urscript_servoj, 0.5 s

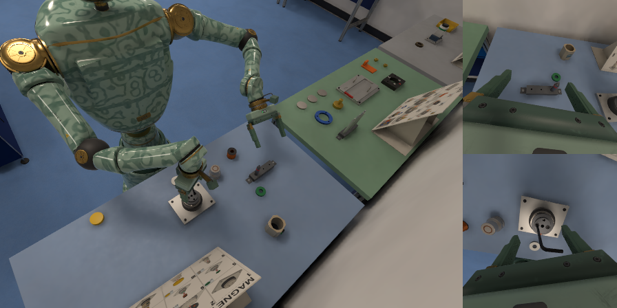R joints 67 1 -52 68 101 -140 -102, 534 -22 122, 0 0 -100, 43 -90 0, 84. L joints 43 68 -49 117 45 -55 -115, 554 321 160, 82 -12 -57, -15 -99 0, 110. Torso joints 369. Base. Camera 846 -204 855, -38 42 -82, 63 77 10
servoj([1.1707, 0.0107, -0.9027, 1.1895, 1.7593, -2.4378, -1.7801]) # right
rq_move(59) # right
servoj([0.7497, 1.1832, -0.8637, 2.0482, 0.7794, -0.9515, -2.0058]) # left
rq_move(1) # left
set_torso([0.369])
set_base([0.000, 0.000, 0.0000])

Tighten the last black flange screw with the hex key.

servoj([1.1310, -0.0281, -0.8182, 1.1803, 1.7226, -2.5162, -2.7717]) # right
rq_move(161) # right
servoj([0.7485, 1.1821, -0.8643, 2.0466, 0.7774, -0.9500, -2.0061]) # left
set_base([0.000, 0.000, -0.0001])
